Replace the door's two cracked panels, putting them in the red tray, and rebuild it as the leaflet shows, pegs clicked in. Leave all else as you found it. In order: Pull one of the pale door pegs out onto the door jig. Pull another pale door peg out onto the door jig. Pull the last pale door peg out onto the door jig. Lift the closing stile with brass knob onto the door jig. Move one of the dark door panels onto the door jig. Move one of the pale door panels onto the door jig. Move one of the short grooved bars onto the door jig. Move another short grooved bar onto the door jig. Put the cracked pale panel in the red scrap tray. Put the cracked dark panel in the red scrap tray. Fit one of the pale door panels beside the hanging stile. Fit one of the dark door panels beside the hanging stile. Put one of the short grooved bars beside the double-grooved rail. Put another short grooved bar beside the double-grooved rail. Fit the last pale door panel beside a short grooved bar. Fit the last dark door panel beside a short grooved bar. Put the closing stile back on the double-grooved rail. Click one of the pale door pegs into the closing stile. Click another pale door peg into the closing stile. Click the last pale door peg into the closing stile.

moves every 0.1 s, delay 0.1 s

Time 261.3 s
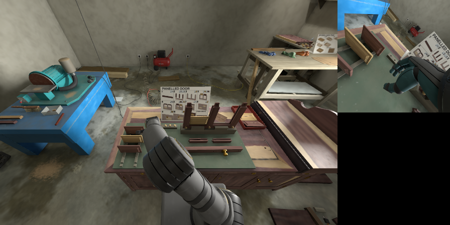C545 R470658356496599485493514599029t513518605i520560605m505560605e496565275 E500545

R427511484509504498500e459548469
R431513485508503498500e465550475
R440516486507503498500
R460520490505502499500
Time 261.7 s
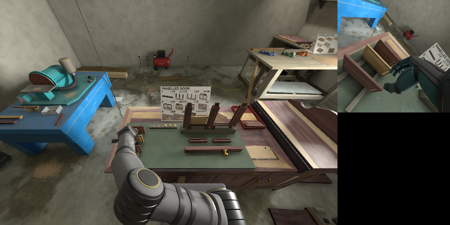C545 R443662351499600496498504600029t513518605i520560605m505560605e481582264 E500545

R480522495
R495516499
hold
hold
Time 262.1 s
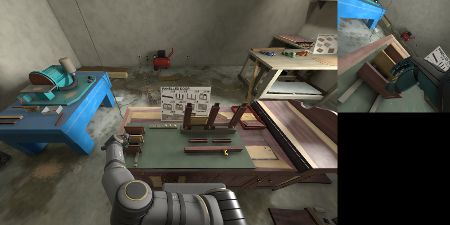C545 R432670348500600500500500600029t513518605i520560605m505560605e476593261 E500545

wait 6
R501499501
hold
hold
R502510501
R502521501
